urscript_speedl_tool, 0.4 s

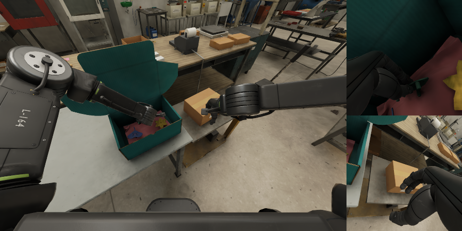R 150 365 299, 0 100 0, 1 0 100, 45, tips 13 10 104, 20 68 105, 5 68 105, -8 34 56, -18 33 50. L -164 519 405, -13 99 9, 47 14 -87, 0, tips 12 -31 105, 19 -40 105, 5 -43 105, -8 -34 51, -17 -33 46. Base. Head 0 50. Camera 576, 0 77 64, 100 0 0

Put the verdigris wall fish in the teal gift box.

speedl(in_tool([0.000, 0.000, 0.000, 0.00, 0.00, 0.00]), a=5) # right
rq_move(112) # right
set_thumb([0.000, 0.000, 0.000]) # right
set_index([0.000, 0.000, 0.000]) # right
set_middle([0.000, 0.000, 0.000]) # right
set_ring([0.000, 0.000, 0.000]) # right
set_little([0.000, 0.000, 0.000]) # right
speedl(in_tool([0.000, 0.000, 0.000, 0.00, 0.00, 0.00]), a=5) # left
rq_move(254) # left
set_thumb([0.000, 0.000, 0.000]) # left
set_index([0.001, -0.004, 0.003]) # left
set_middle([0.000, 0.000, 0.000]) # left
set_ring([0.000, 0.000, -0.003]) # left
set_little([0.000, 0.000, -0.003]) # left
set_base([0.000, 0.000, 0.000])
set_head([0.00, 0.00])
